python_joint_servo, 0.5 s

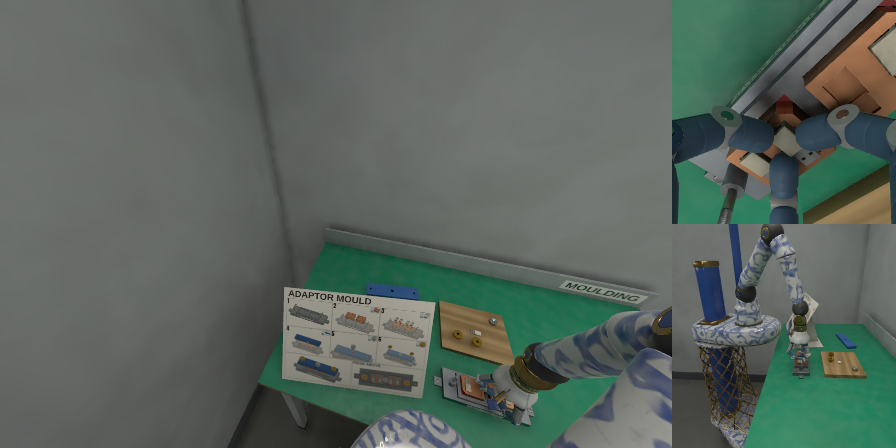R joints 26 35 8 130 -23 15 -22, 387 -119 42, 1 -3 -100, 91 42 0, 16, tips 0 -16 132, 15 8 132, -13 8 132. Torso joints 577. Base. Camera 16 192 812, 68 37 -63, 48 -88 0
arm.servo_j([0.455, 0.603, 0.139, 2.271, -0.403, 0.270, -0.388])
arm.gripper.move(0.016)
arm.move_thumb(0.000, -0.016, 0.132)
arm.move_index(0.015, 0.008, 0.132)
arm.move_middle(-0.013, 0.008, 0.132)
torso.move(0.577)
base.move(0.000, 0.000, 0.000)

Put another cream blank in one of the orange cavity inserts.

arm.gripper.move(0.018)
arm.move_thumb(0.000, -0.017, 0.132)
arm.move_index(0.016, 0.009, 0.133)
arm.move_middle(-0.014, 0.009, 0.133)
